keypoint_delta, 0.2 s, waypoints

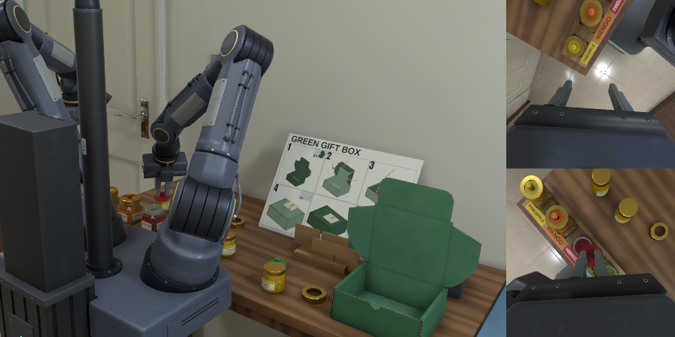R -226 536 1413, -13 90 41, 95 0 32, 14. L -474 445 1495, 0 100 0, -15 0 -99, 70. Base. Camera 686, 1 31 95, 100 -4 0

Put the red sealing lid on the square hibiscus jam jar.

R481508513496499497483499498 L500500500 B500500500
